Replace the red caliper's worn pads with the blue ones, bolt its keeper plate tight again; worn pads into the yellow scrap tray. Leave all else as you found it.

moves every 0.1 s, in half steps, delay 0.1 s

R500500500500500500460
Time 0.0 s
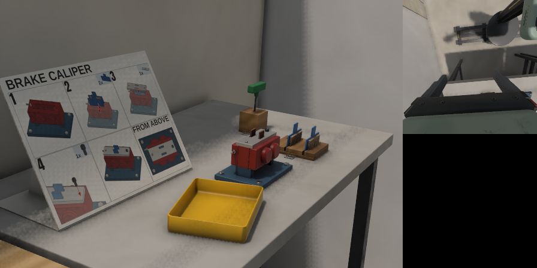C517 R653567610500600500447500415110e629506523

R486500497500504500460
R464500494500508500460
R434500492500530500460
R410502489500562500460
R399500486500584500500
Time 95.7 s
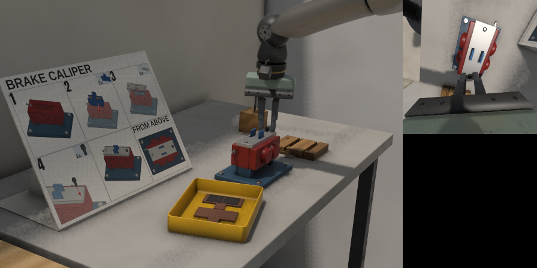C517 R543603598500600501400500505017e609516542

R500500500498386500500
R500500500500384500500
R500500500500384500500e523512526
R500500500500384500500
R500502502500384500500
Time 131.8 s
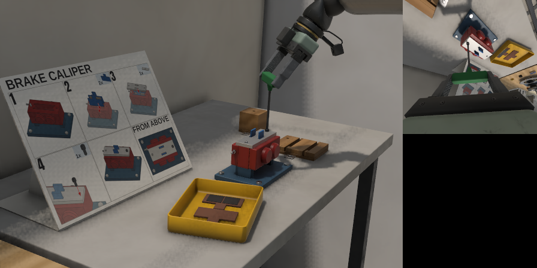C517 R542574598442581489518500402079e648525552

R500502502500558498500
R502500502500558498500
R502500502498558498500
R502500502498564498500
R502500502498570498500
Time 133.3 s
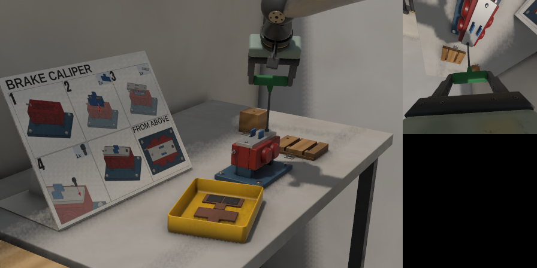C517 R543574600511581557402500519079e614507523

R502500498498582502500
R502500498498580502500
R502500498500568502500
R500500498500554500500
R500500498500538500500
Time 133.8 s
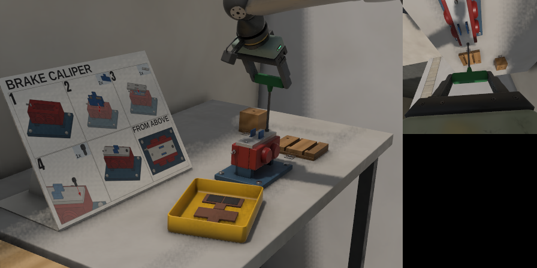C517 R544574599538581544425500566079e603513534

hold
hold
R498500500500498502500e507500506
R498498502500484502500
R498494502500484502500
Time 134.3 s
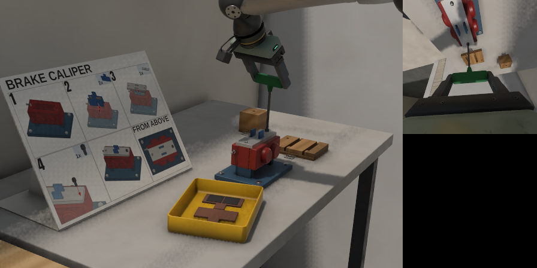C517 R544574599540582542428500569079e601515536

R498482502500492500500
R497460505500496500500
R499436516502492500500
R499448553502470500500
R495472597500446500500
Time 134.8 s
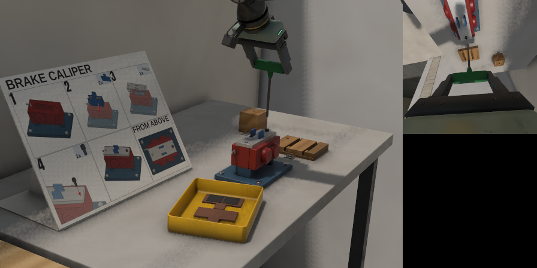C517 R543564605532582548417500556079e604513535

R496486614500430500500e541506527
R493496615502422500500e550510535
R493502615502420500500e549518546
R490508610500420500500e550530562
R491512608500420502500
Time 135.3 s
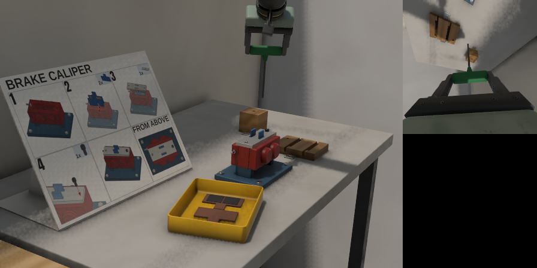C517 R542562634498582557400500496079e613516543

R493516609500418502500
R491520607500418500500
R492524601502424502500
R497526577502444502500
R501524551502466500500
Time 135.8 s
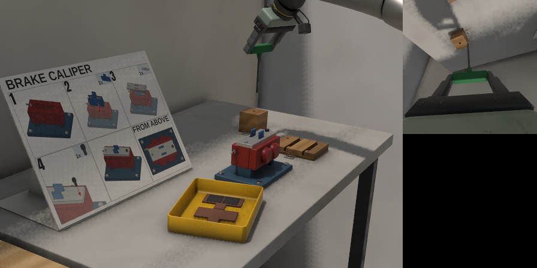C517 R540567662459582540429499430079e620537568

R496520536502474500500
R498518538500476500500
R499526534500478500500
R498540520500486500500
R502544511
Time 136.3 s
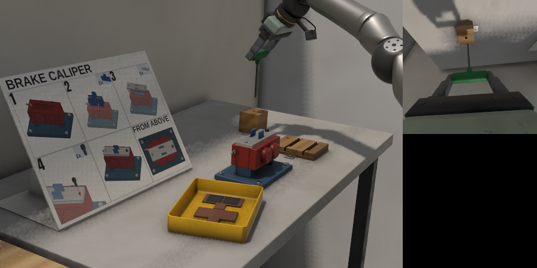C517 R540575672450582529449500414079e607556578

R501528504
hold
hold
hold
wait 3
R500514500
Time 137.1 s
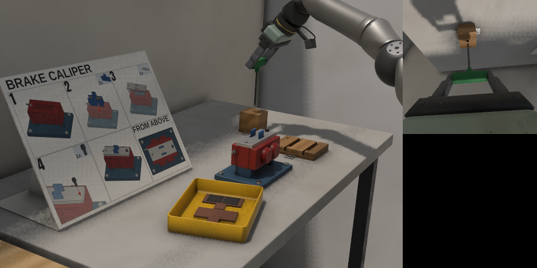C517 R540578673450582529449500414079e609557579

R500528500
R500532500
R500532498e527508508
R502544500
R500554500
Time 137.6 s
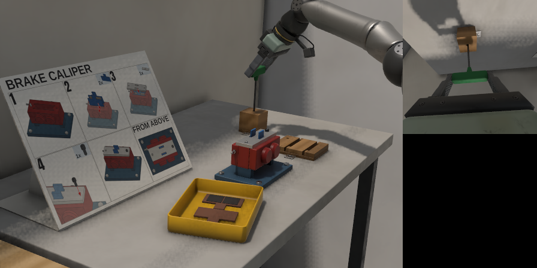C517 R540585673450582529449500414079e615557580

R498548500
R500532500
R502516500
hold
hold
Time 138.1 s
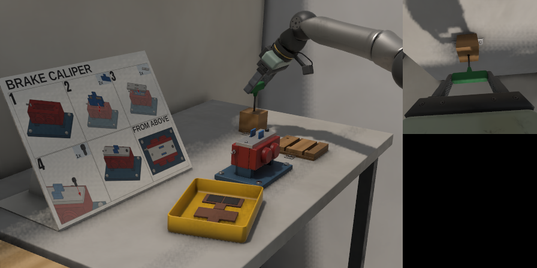C517 R540596673450582529449500414079e620560582

R500500500500500500523
hold
hold
hold
hold
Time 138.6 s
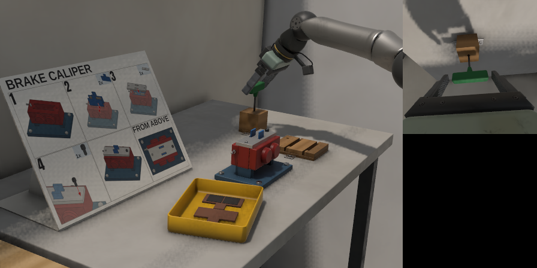C517 R540596673450582529449500414102e620560582

hold
hold
R512480492500500500508
R524460483
R538446467
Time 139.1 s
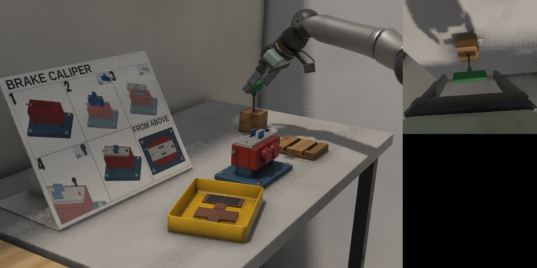C517 R542591671450582530448500414110e623556580

R545446455
R550450441e578446464
R547462437e576452461
R536474448
R523482462
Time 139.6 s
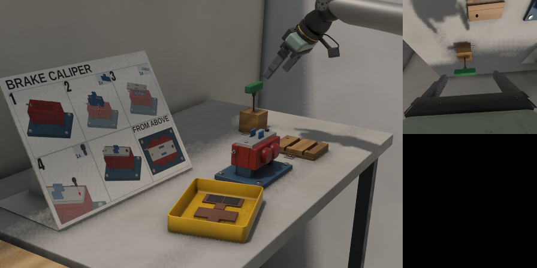C517 R554580657450581530448500414110e639544572

R510492482
hold
R500500500
hold
hold
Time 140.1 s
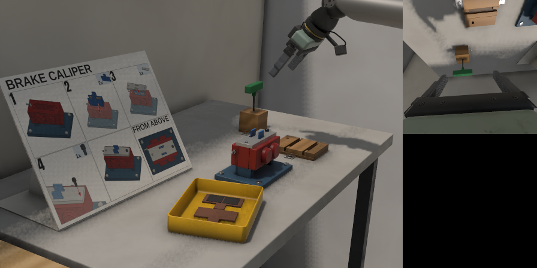C517 R556578654450582529449500414110e644540569

hold
hold
hold
hold
hold
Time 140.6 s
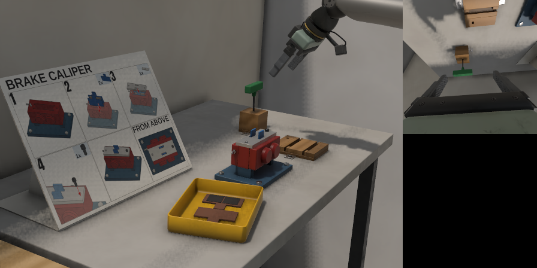C517 R556578654450582529449500414110e644540569

done
